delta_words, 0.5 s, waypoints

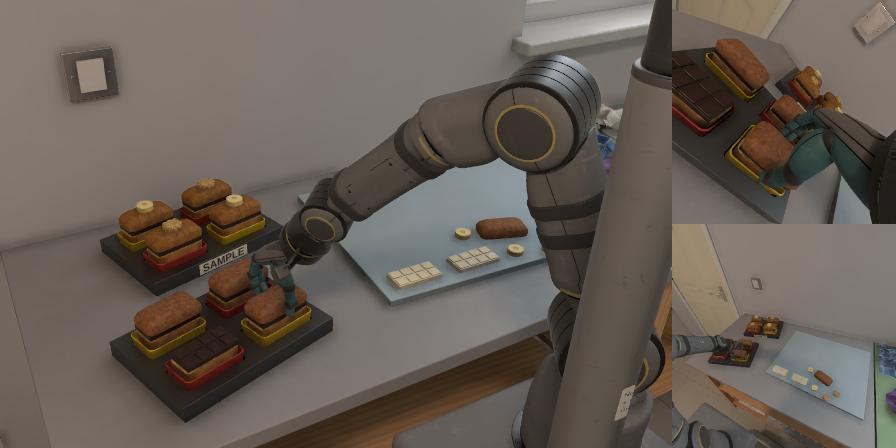R -86 621 836, 0 100 0, -69 0 72, 56, tips 12 5 104, 17 74 106, 3 74 105. Base. Camera 693, 0 51 86, 100 -1 0

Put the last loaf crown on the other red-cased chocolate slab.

R right 22 up 38 away 17 ccw 1 open 1t500499500i500500500m500501500 B500500500
